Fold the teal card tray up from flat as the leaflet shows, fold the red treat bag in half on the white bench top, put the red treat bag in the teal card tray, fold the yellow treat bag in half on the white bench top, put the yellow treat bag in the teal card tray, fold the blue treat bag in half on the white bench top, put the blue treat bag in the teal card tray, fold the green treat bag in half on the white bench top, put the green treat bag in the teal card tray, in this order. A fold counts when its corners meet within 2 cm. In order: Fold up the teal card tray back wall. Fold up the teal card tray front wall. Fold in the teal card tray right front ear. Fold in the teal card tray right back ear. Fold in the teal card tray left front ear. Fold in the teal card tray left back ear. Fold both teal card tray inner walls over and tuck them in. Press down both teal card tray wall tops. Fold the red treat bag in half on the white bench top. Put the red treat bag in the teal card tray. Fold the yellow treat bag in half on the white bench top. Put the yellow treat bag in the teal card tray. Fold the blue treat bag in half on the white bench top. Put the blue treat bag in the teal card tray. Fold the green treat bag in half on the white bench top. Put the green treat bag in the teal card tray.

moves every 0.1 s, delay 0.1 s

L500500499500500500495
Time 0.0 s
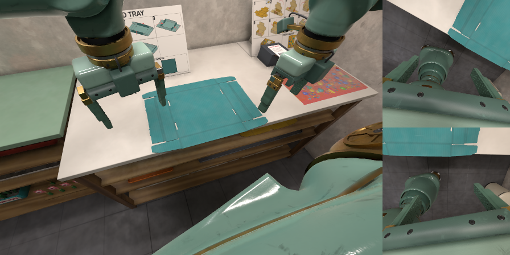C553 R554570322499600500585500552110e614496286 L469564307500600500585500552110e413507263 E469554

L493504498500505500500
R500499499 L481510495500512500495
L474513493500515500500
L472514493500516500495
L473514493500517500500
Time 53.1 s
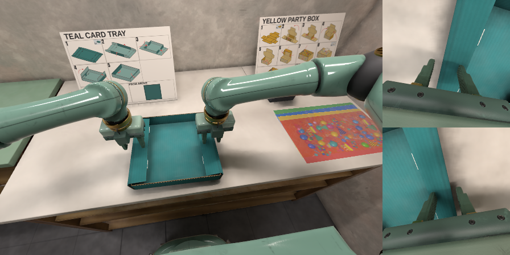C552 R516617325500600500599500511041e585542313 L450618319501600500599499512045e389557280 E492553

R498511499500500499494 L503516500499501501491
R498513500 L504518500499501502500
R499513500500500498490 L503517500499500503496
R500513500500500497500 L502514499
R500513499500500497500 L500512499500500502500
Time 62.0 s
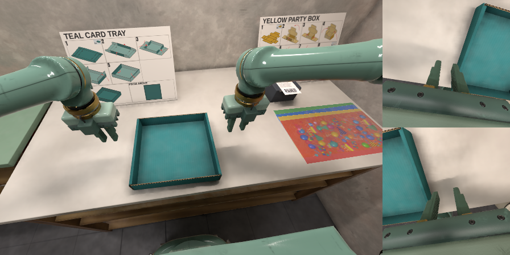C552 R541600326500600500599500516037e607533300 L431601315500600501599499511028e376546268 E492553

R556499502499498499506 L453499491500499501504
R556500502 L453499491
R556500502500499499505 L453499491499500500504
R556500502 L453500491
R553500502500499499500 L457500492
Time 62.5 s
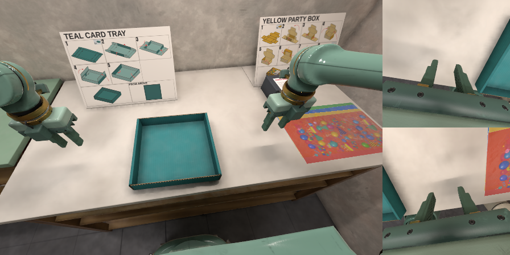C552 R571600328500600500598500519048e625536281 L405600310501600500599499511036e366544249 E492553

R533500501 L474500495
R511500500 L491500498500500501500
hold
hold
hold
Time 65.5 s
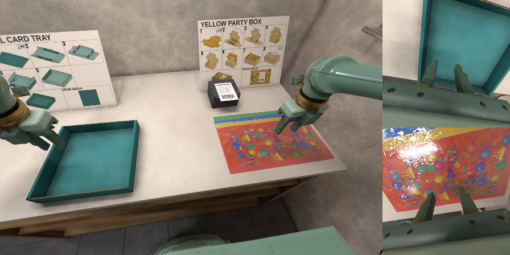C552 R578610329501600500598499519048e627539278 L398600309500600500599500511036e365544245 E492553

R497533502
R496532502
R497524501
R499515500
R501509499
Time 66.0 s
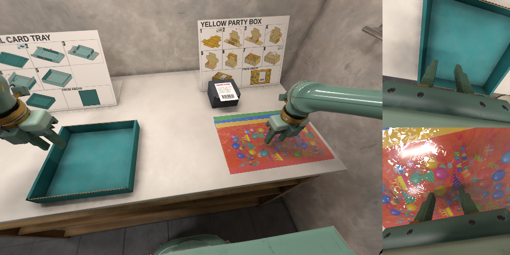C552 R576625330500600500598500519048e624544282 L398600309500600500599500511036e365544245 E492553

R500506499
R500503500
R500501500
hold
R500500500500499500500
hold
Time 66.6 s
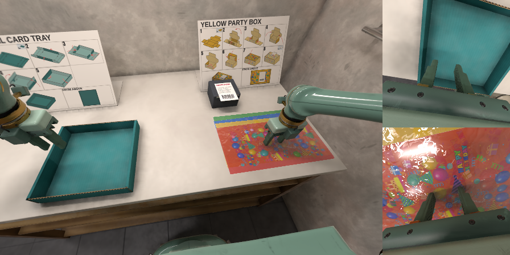C552 R576627330500600500598500519048e624545282 L398600309500600500599500511036e365544245 E492553

R500501500500500500500
hold
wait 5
R500502499500500500495
hold
R501501500
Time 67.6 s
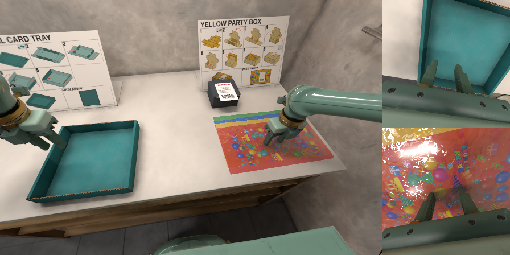C552 R576627330499600500598501520043e624545282 L398600309500600500599500511036e365544245 E492553

hold
R501502500500500500497
hold
R501501499500500500493
hold
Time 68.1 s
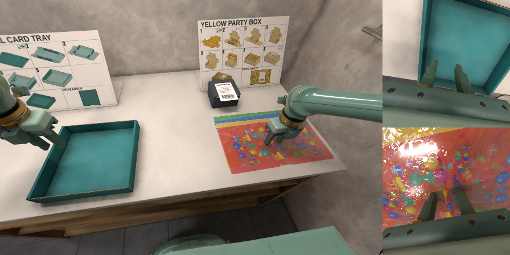C552 R576627330499600500598501520033e624545282 L398600309500600500599500511036e365544245 E492553

R500501500500500500493
hold
R500502500500500500490
R500502499500500500490
R501501499500500500492
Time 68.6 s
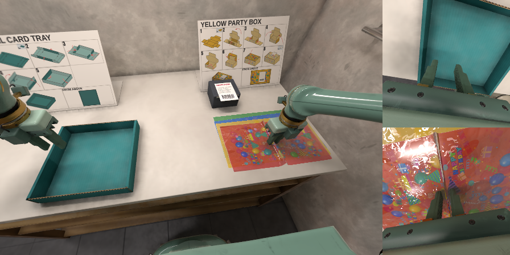C552 R576627330499600500598501520017e624545282 L398600309500600500599500511036e365544245 E492553

R501501500500500500492
R500502500500500500495
hold
R500501499
hold
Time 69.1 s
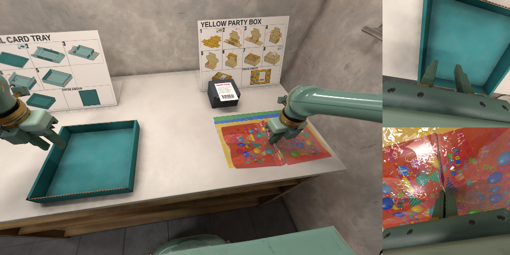C552 R576627330499600500598501520002e624545282 L398600309500600500599500511036e365544245 E492553

hold
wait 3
R500478500
R500455500500501499500
R500445500 L500499499
R499445500
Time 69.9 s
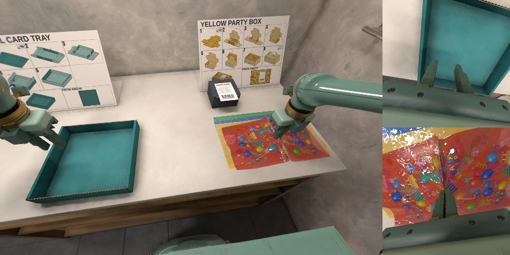C552 R576611330500600501598500519002e626540279 L398600309500600500599500511036e365544245 E492553

R499445500
R497445500
R492447500499501500500 L500499499
R483452499499502500500
R467468498499503500500e485479520 L500500499
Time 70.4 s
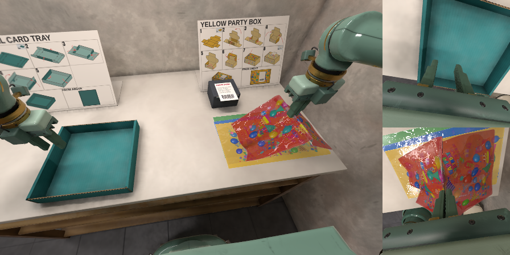C552 R573583330500600501598500518002e625532280 L398600309500600500599500511036e364544245 E492553

R453487497499503500500e477483529
R447499497500503500500
R447505496500503501500
R447507495500502501500 L501499499
R446508494501502501500
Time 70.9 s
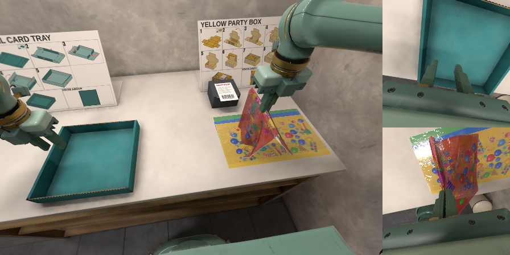C552 R545582328501600499599499513002e610525297 L399601308500600500599500511036e365544245 E492553

R446508494
R446508494
R447509494
R447510493
R447512493
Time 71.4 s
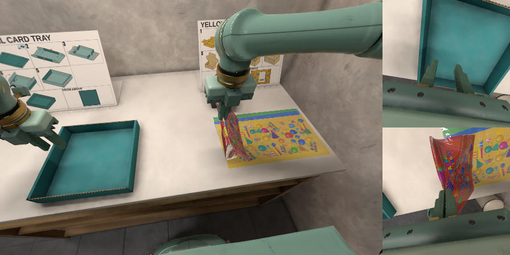C552 R516587324501600499599499512002e586524311 L399601308500600500599500511036e365544245 E492553

R448515494
R450518494
R451522494
R454527494
R457532494
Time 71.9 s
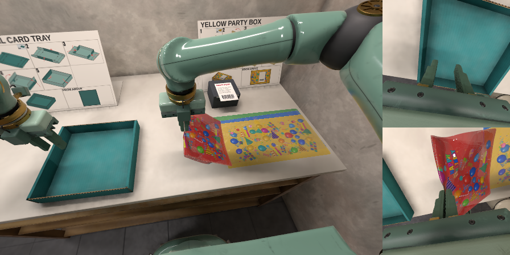C552 R489598321501600499599499512002e559530317 L399601308500600500599500511036e365544245 E492553

R461536495501500501500
R464538495
R467539496
R472537496
R479531497
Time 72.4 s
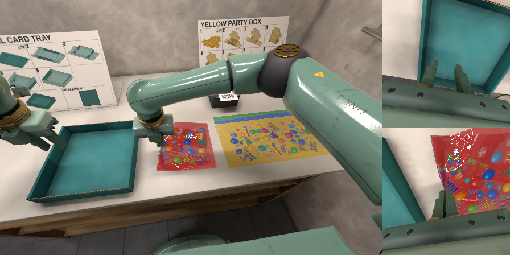C552 R470619319501600499599499511002e539545314 L399601308500600500599500511036e365544245 E492553

R486523498
R493513499
hold
hold
hold
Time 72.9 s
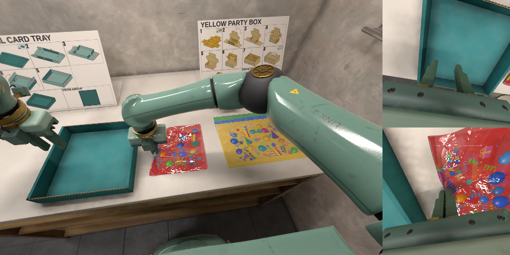C552 R465626319500600500599500511002e535550312 L399601308500600500599500511036e365544245 E492553

hold
hold
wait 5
R500500500500500500514
hold
hold
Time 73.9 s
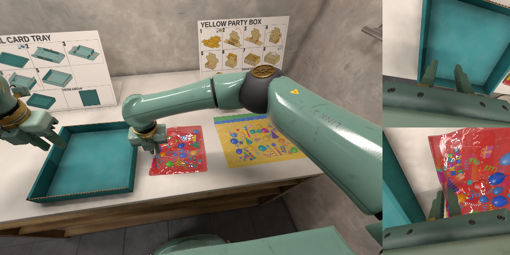C552 R465626319500600499599500511016e535550312 L399601308500600500599500511036e365544245 E492553

hold
R501499499500500500507
R502485500
R504464501500500500507
R514457501
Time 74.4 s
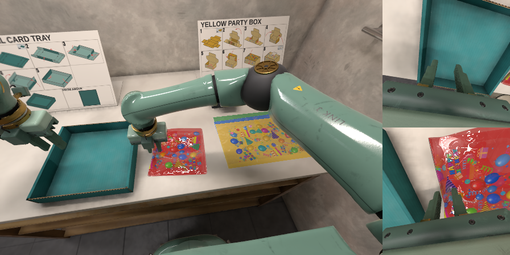C552 R466618319500600500599500511030e536545313 L399601308500600500599500511036e365544245 E492553

R528462503500500500506
R540471505
R546479505499500499505 L501499500
R549486505499500499500 L511499501
R551492506e551496500 L526500504
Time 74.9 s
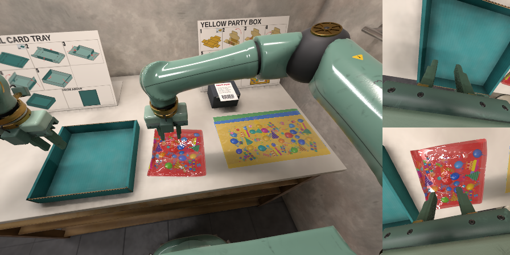C552 R488604321500600500599500512041e559534317 L401601309500600500599500511036e365544246 E492553

R553497507499499500500 L536501507
R553500507499498499503 L538501507
R552501507500498499500 L538501506
R552502508500498499500 L538503506
R552503508499498499500 L538504506
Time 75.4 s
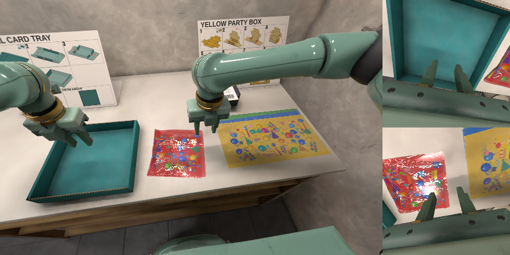C552 R516603326500600500599500515044e586534313 L421602313500600500599500511036e372546261 E492553

R552503508499498499503 L538505505
R552503508500498499500 L537505505
R551503508500498499500 L537505505
R551504508500498499500 L538507505
R551505507500498499500 L537508505
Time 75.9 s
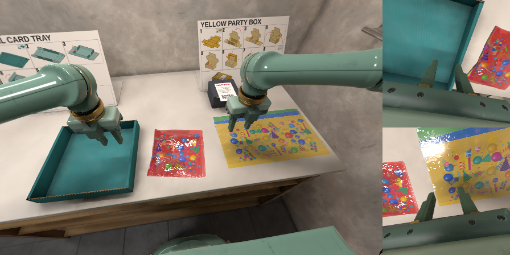C552 R544605331500600500598500519047e608537300 L442605316500600500599500511036e383548275 E492553

R551508506 L536510505
R550511506 L535513504
R549514507 L534516503
R548516506 L532519503
R535512504 L522515502e518515509
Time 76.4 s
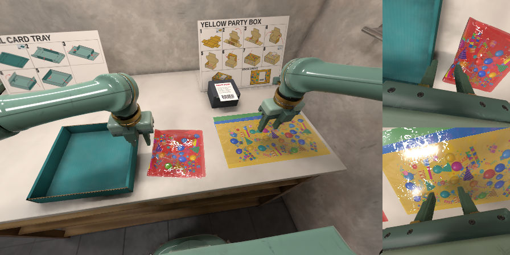C552 R572612335500600500598500520047e622541285 L461614318499600500599501511036e397553287 E492553

R515505501500500500500 L509506500
R502500500 L501501499
hold
hold
L500508500500503500500
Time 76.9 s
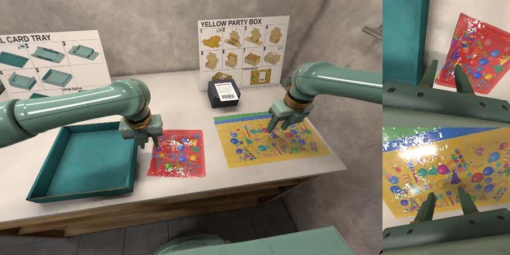C552 R576613335500600500598500520047e623541283 L464615318500600500599500511036e399556287 E492553

L500521500500508500500
L501528500500508500500
L501527500
L500519499
hold
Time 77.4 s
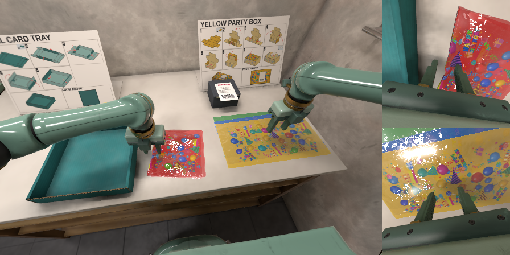C552 R575613335500600500598500520047e623541283 L464628318500600500600500502036e401564285 E492553

hold
L500499500500500500483
hold
hold
hold
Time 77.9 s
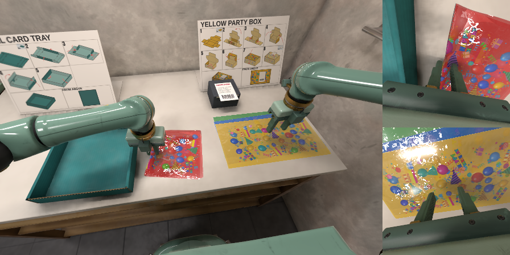C552 R575613335500600500598500520047e623541283 L464628318500600500600500502019e401564285 E492553

hold
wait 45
L500500500501500500491
L500500500501500500491
L499499499500500500495
L499499499500500500495
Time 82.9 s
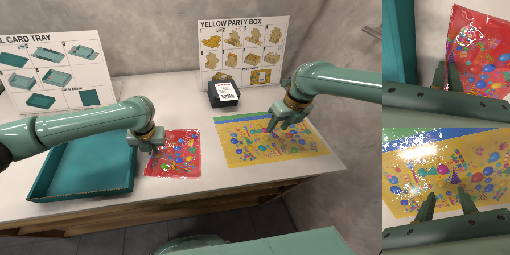C552 R575613335500600500598500520047e623541283 L464628318500600500600500502007e400564285 E492553

hold
hold
hold
hold
hold
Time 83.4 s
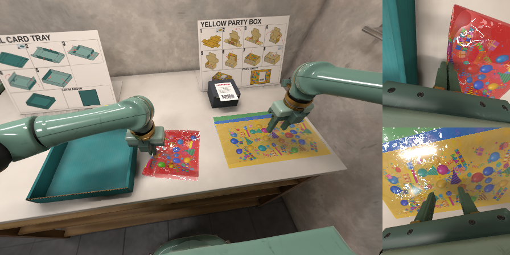C552 R575613335500600500598500520047e623541283 L464628318500600500600500502002e400564285 E492553

hold
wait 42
L498477499
L493455499500499500500
L481452498500498500500
L469459496499497500500
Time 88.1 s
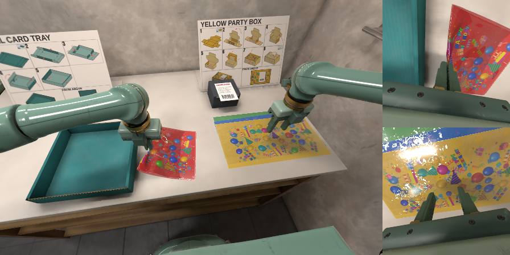C552 R575613335500600500598500520047e623541283 L459613318500600501600500504002e395554285 E492553

L458472495499496500500
L451484495499495500500
L447494494e467497467
L446500494e470502464
L446503494500499501500
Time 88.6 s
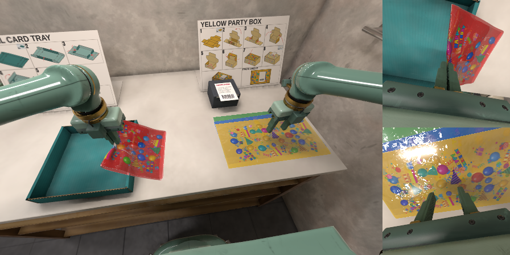C552 R575613335500600500598500520047e623541283 L433605315501600500600499510002e378549269 E492553

L447506494
L448510494
L449513495500500500500
L451519495
L454523495
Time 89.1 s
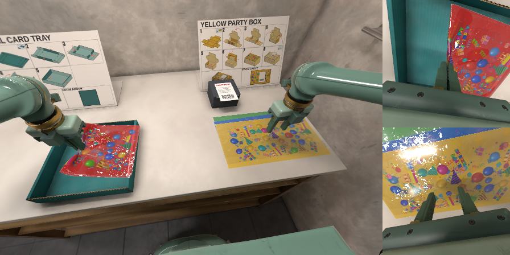C552 R575613335500600500598500520047e623541284 L405612312500600500599500510002e368550251 E492553

L464523496
L474522496
L480522497
L484520498
L491512499
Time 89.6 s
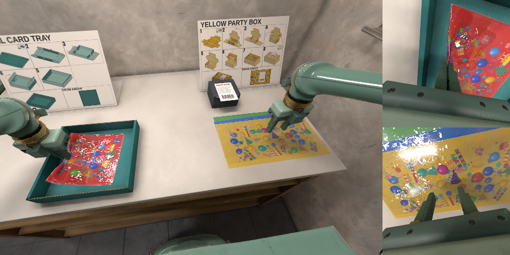C552 R575613335500600500598500520047e623541284 L390625311500600500599500510002e366553245 E492553

hold
hold
hold
hold
L500500500500500500512
hold
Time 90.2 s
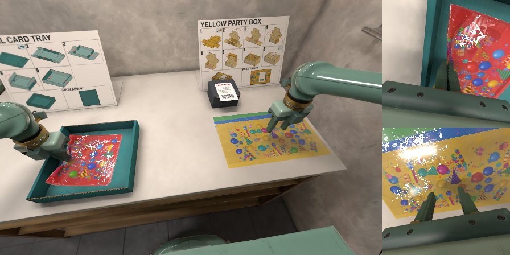C552 R575613335500600500598500520047e623541284 L389626311500600500599500510005e366553245 E492553

hold
hold
R500503500 L501496499500500500508
R500519500500501500500 L502479499
R501533500 L502462500500500500507
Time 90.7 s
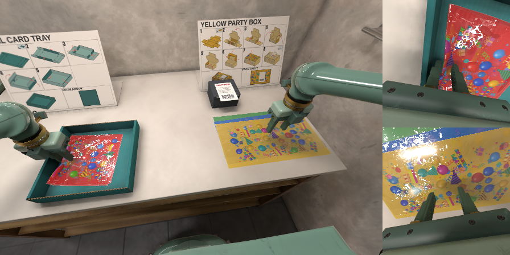C552 R575615335500600500598500520047e623542284 L389624311500600500599500510022e366552245 E492553

R501529499500501500500 L505455498
R501517499 L509454495500500500507
R500510499 L513456491
R500507499 L515461489
L510476492
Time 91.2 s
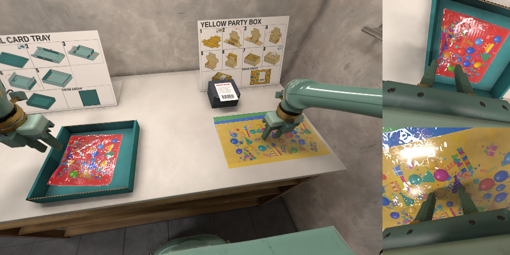C552 R575627335500600499598500518047e621546286 L394600308500600501599500510036e364544242 E492553

hold
R500501500
hold
hold
hold
hold
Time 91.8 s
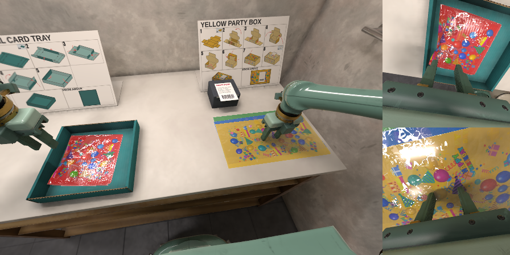C552 R575627335500600500598500518047e621546286 L396597307500600500599500510036e364543242 E492553

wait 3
R501502500
R501502500500500500497
hold
R501501499
hold
R501501500500500499495
hold
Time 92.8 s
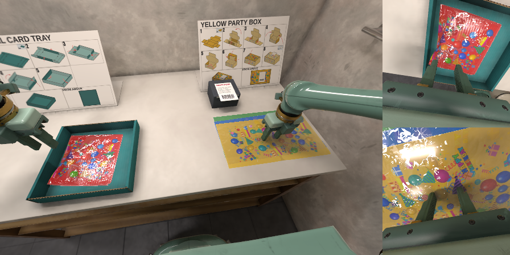C552 R575627335500600500598500518039e622546286 L396597307500600500599500510036e364543242 E492553

R500502500500500500495
hold
R501501499500500500492
hold
R501502500500500500490
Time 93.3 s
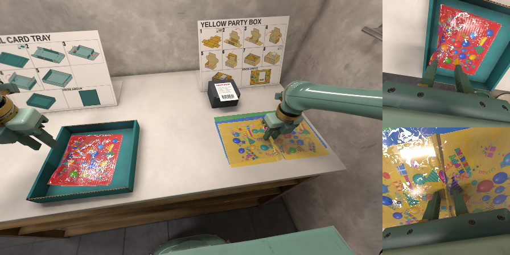C552 R575627335499600500598501518026e622546285 L396597307500600500599500510036e364543242 E492553

R501502500500500500490
R501501500500500500492
R501501500500500500492
R500501499500500499495
R500501499
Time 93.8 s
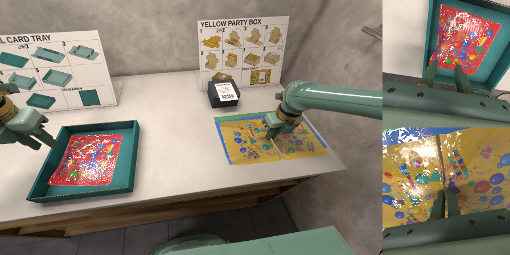C552 R575627335499600500598501518002e622546285 L396597307500600500599500510036e364543242 E492553

hold
hold
hold
R500478500 L501500500
R500455500499500500500 L502501501
R500445500 L502501500
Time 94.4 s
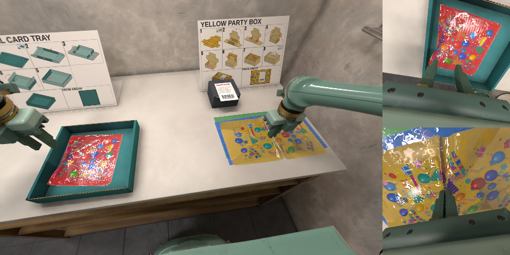C552 R575618335500600500598500518002e623543284 L396597307500600500599500510036e364543243 E492553

R499445500 L502502500
R498445501 L502502501
R497445500 L501502501
R492446498 L501502500
R484451496499501501500 L502502500500499500500
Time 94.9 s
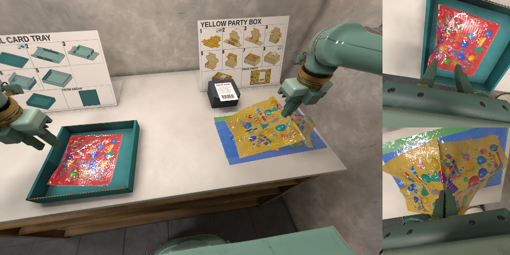C552 R574588335500600500598500518002e624534282 L397598308500600500599500510036e364544243 E492553

R468468492499502501500
R454486488500503500500 L501502500
R447498488500503500500e478488525 L501502500
R446504489 L501502500
R447507490500502501500 L502502501
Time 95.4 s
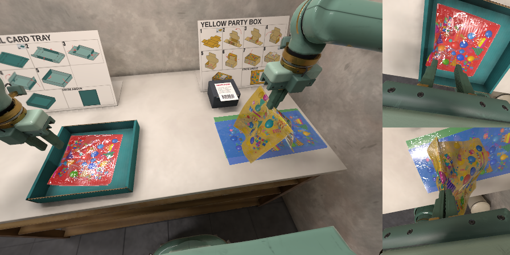C552 R551580329500600499599500514002e614526294 L398599308500600500599500511036e365544244 E492553

R447508490500502501500
R446508491 L502501500
R446508492 L501502500
R446509493 L501501500
R446510494
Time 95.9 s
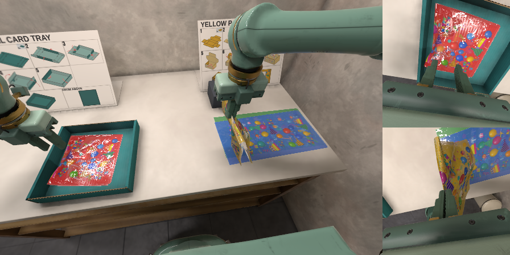C552 R522585325500600499599500512002e592524309 L399600308500600500599500511036e365545245 E492553

R447512494
R448515494501500501500
R449519494
R451522493
R453527493
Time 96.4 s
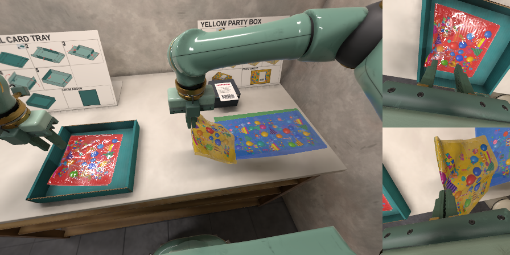C552 R494595322500600499599500512002e565528317 L399600308500600500599500511036e365545245 E492553

R456532495
R460536495
R464539495
R468539495
R472536496
